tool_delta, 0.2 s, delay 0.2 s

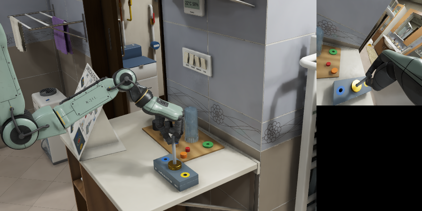R 11 601 1116, 9 100 -1, 98 -9 -15, 0, tips 14 42 148, 22 65 150, 8 53 77, -13 50 68. Base. Camera 753, -3 39 92, 100 7 0

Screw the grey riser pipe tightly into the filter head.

R499499499501496536501t514526490i504477489m500501499r500502499 B500500500
